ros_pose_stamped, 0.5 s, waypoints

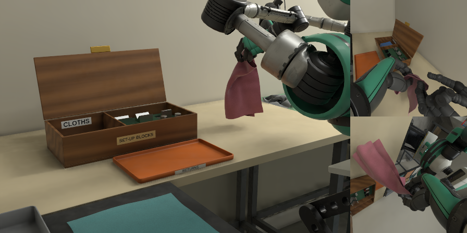R 539 -9 298, 0 97 -22, -88 -11 -46, 18, tips 15 31 124, 24 63 125, 6 63 125, -10 41 66, -21 39 60. L 520 33 262, 68 -20 -71, -28 -96 1, 0, tips 16 -41 122, 23 -56 125, 6 -57 125, -10 -43 56, -22 -42 51. Base. Camera -514 946 434, 82 -50 -27, -52 -85 -1
right_pose: {position: {x: 0.5387, y: -0.0088, z: 0.2983}, orientation: {x: -0.671, y: 0.401, z: 0.322, w: 0.534}}
right_gripper: {position: 0.0178}
right_thumb: {thumb_x: 0.0150, thumb_y: 0.0306, thumb_z: 0.1241}
right_index: {index_x: 0.0236, index_y: 0.0634, index_z: 0.1249}
right_middle: {middle_x: 0.0063, middle_y: 0.0635, middle_z: 0.1252}
right_ring: {ring_x: -0.0098, ring_y: 0.0407, ring_z: 0.0659}
right_little: {little_x: -0.0214, little_y: 0.0393, little_z: 0.0595}
left_pose: {position: {x: 0.5200, y: 0.0333, z: 0.2622}, orientation: {x: 0.915, y: -0.129, z: 0.377, w: 0.058}}
left_gripper: {position: 0.0000}
left_thumb: {thumb_x: 0.0157, thumb_y: -0.0413, thumb_z: 0.1222}
left_index: {index_x: 0.0229, index_y: -0.0560, index_z: 0.1247}
left_middle: {middle_x: 0.0057, middle_y: -0.0566, middle_z: 0.1248}
left_ring: {ring_x: -0.0102, ring_y: -0.0429, ring_z: 0.0558}
left_little: {little_x: -0.0219, little_y: -0.0417, little_z: 0.0508}
base: {forward: 0.0000, left: 0.0000, turn_left: 0.000}

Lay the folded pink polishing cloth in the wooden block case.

right_pose: {position: {x: 0.5390, y: -0.0495, z: 0.3072}, orientation: {x: -0.671, y: 0.401, z: 0.323, w: 0.534}}
right_gripper: {position: 0.0181}
right_thumb: {thumb_x: 0.0151, thumb_y: 0.0300, thumb_z: 0.1239}
right_index: {index_x: 0.0236, index_y: 0.0640, index_z: 0.1248}
right_middle: {middle_x: 0.0062, middle_y: 0.0638, middle_z: 0.1252}
right_ring: {ring_x: -0.0098, ring_y: 0.0408, ring_z: 0.0661}
right_little: {little_x: -0.0209, little_y: 0.0396, little_z: 0.0589}
left_pose: {position: {x: 0.5194, y: 0.0331, z: 0.2627}, orientation: {x: 0.915, y: -0.129, z: 0.377, w: 0.058}}
left_thumb: {thumb_x: 0.0168, thumb_y: -0.0521, thumb_z: 0.1183}
left_index: {index_x: 0.0218, index_y: -0.0482, index_z: 0.1216}
left_middle: {middle_x: 0.0056, middle_y: -0.0498, middle_z: 0.1213}
left_ring: {ring_x: -0.0097, ring_y: -0.0416, ring_z: 0.0569}
left_little: {little_x: -0.0212, little_y: -0.0409, little_z: 0.0516}
base: {forward: 0.0001, left: 0.0000, turn_left: 0.000}
